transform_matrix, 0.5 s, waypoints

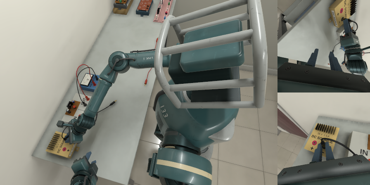R 576 169 75, 61 34 -72, 50 -87 1, 12. L 392 234 150, 25 -59 -77, 54 -57 62, 36. Base. Camera 121 282 909, 17 -48 -86, -97 -25 -5
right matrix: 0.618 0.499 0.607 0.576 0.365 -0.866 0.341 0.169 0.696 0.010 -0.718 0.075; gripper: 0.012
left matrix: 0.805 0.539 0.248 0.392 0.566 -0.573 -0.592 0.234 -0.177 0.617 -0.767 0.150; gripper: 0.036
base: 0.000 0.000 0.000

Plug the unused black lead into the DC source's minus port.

right matrix: 0.620 0.499 0.605 0.576 0.365 -0.867 0.340 0.169 0.694 0.010 -0.720 0.061; gripper: 0.000
left matrix: 0.805 0.539 0.247 0.392 0.566 -0.573 -0.592 0.234 -0.178 0.617 -0.767 0.150
